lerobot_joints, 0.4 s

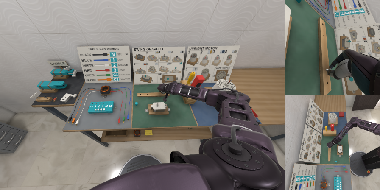R joints 51 59 -79 89 32 -35 23, 543 -317 854, 17 -33 -93, 89 45 0, 0, tips 13 31 105, 14 49 106, 5 37 59, -8 34 52, -18 33 47. Torso joints 735. Base. Head -17 52. Camera 123 -25 1449, 59 -18 -79, -29 -96 0
{"j1.pos": 51.2, "j2.pos": 59.1, "j3.pos": -79.3, "j4.pos": 88.8, "j5.pos": 32.2, "j6.pos": -35.4, "j7.pos": 23.0, "grip.pos": 0, "thumb_x.pos": 12.6, "thumb_y.pos": 31.1, "thumb_z.pos": 104.8, "index_x.pos": 13.5, "index_y.pos": 48.9, "index_z.pos": 105.6, "middle_x.pos": 5.4, "middle_y.pos": 36.7, "middle_z.pos": 59.3, "ring_x.pos": -8.0, "ring_y.pos": 34.0, "ring_z.pos": 52.5, "little_x.pos": -17.5, "little_y.pos": 33.0, "little_z.pos": 47.5, "t1.pos": 735.0, "forward.pos": 0.0, "left.pos": 0.0, "turn_left.pos": 0.0, "pan.pos": -17.0, "tilt.pos": 52.1}

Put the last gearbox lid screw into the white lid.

{"j1.pos": 56.0, "j2.pos": 64.5, "j3.pos": -78.6, "j4.pos": 99.5, "j5.pos": 38.3, "j6.pos": -41.2, "j7.pos": 18.7, "grip.pos": 0, "thumb_x.pos": 13.3, "thumb_y.pos": 35.7, "thumb_z.pos": 103.6, "index_x.pos": 14.2, "index_y.pos": 44.3, "index_z.pos": 104.3, "middle_x.pos": 5.3, "middle_y.pos": 36.5, "middle_z.pos": 60.0, "ring_x.pos": -8.1, "ring_y.pos": 34.1, "ring_z.pos": 53.1, "little_x.pos": -17.3, "little_y.pos": 33.0, "little_z.pos": 47.4, "t1.pos": 735.1, "forward.pos": -0.3, "left.pos": -0.1, "turn_left.pos": 0.0, "pan.pos": -17.0, "tilt.pos": 52.1}
